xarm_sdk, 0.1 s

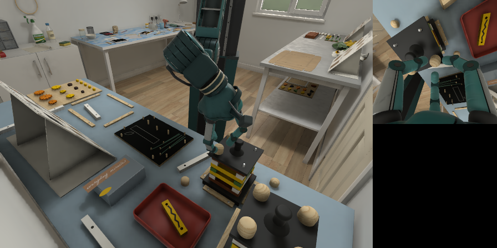R 505 83 172, -4 12 -99, 13 -98 -12, 35, tips 0 -25 152, 23 13 153, -22 13 152. Base. Camera 900 75 501, -80 -16 -58, -23 97 3
arm.set_servo_cartesian([504.6, 82.6, 172.5, -173.1, 1.3, 7.6])
arm.set_gripper_position(201)
arm.move_thumb(0.0, -25.5, 151.9)
arm.move_index(22.8, 13.2, 152.7)
arm.move_middle(-22.0, 12.7, 151.9)
base.move(0.0, 0.0, 0.0)

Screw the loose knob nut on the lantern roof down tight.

arm.set_servo_cartesian([504.7, 82.6, 172.3, -173.2, 1.3, 7.4])
arm.set_gripper_position(93)
arm.move_thumb(0.0, -15.5, 153.0)
arm.move_index(13.8, 8.2, 152.7)
arm.move_middle(-14.0, 7.7, 153.0)
base.move(0.2, 0.0, 0.0)
